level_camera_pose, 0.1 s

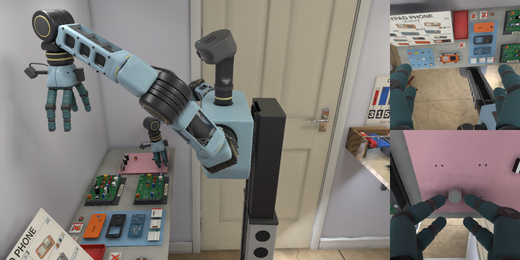R -170 787 1352, 20 98 0, -2 0 100, 24, tips 18 -20 131, 19 20 131, -19 20 131, -19 -21 131. L -318 279 718, 0 100 0, 5 0 100, 112, tips 19 66 131, 19 -66 131, -19 -66 131, -19 66 131. Base. Camera 813, 0 41 91, 100 0 0
R458697588520598500498500600024t500500500i500500500m500500500r500500500 L420570430500600500505500600112t500500500i500500500m500500500r500500500 B500500500

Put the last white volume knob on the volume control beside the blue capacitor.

R457698588520598500498500600024i500499500m500499500r500501500
